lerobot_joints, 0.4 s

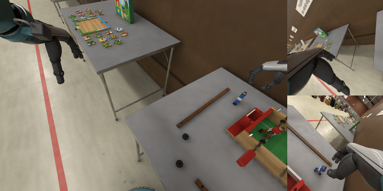R joints 84 60 -75 57 112 -63 -53, 591 -455 155, 0 0 -100, 75 66 0, 34, tips 15 22 124, 21 71 125, 4 71 126. L joints 86 59 -49 131 71 -103 61, 448 245 318, -3 0 -100, -100 0 3, 96, tips 15 12 123, 21 -106 124, 4 -106 125. Torso joints 266. Base. Camera 162 6 555, 63 5 -77, 8 -100 0
{"right_j1.pos": 83.9, "right_j2.pos": 60.4, "right_j3.pos": -74.7, "right_j4.pos": 57.2, "right_j5.pos": 111.8, "right_j6.pos": -62.7, "right_j7.pos": -53.5, "right_grip.pos": 35, "right_thumb_x.pos": 15.1, "right_thumb_y.pos": 22.3, "right_thumb_z.pos": 124.3, "right_index_x.pos": 21.4, "right_index_y.pos": 71.1, "right_index_z.pos": 125.4, "right_middle_x.pos": 4.2, "right_middle_y.pos": 71.0, "right_middle_z.pos": 125.6, "left_j1.pos": 86.2, "left_j2.pos": 58.7, "left_j3.pos": -48.7, "left_j4.pos": 131.1, "left_j5.pos": 70.6, "left_j6.pos": -102.7, "left_j7.pos": 61.4, "left_grip.pos": 100, "left_thumb_x.pos": 15.2, "left_thumb_y.pos": 12.0, "left_thumb_z.pos": 123.1, "left_index_x.pos": 21.2, "left_index_y.pos": -105.7, "left_index_z.pos": 124.2, "left_middle_x.pos": 4.1, "left_middle_y.pos": -106.2, "left_middle_z.pos": 125.3, "t1.pos": 266.3, "forward.pos": 0.0, "left.pos": 0.0, "turn_left.pos": 0.0}

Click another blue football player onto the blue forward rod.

{"right_j1.pos": 83.8, "right_j2.pos": 60.4, "right_j3.pos": -74.7, "right_j4.pos": 57.2, "right_j5.pos": 111.9, "right_j6.pos": -62.5, "right_j7.pos": -53.6, "right_grip.pos": 35, "right_thumb_x.pos": 15.4, "right_thumb_y.pos": 21.9, "right_thumb_z.pos": 124.2, "right_index_x.pos": 21.4, "right_index_y.pos": 71.1, "right_index_z.pos": 125.4, "right_middle_x.pos": 4.3, "right_middle_y.pos": 70.7, "right_middle_z.pos": 125.5, "left_j1.pos": 86.2, "left_j2.pos": 58.6, "left_j3.pos": -48.8, "left_j4.pos": 130.9, "left_j5.pos": 70.6, "left_j6.pos": -102.8, "left_j7.pos": 61.3, "left_grip.pos": 100, "left_thumb_x.pos": 15.2, "left_thumb_y.pos": 12.0, "left_thumb_z.pos": 123.1, "left_index_x.pos": 21.2, "left_index_y.pos": -105.7, "left_index_z.pos": 124.2, "left_middle_x.pos": 4.1, "left_middle_y.pos": -106.2, "left_middle_z.pos": 125.3, "t1.pos": 266.4, "forward.pos": 2.0, "left.pos": -1.5, "turn_left.pos": 0.9}
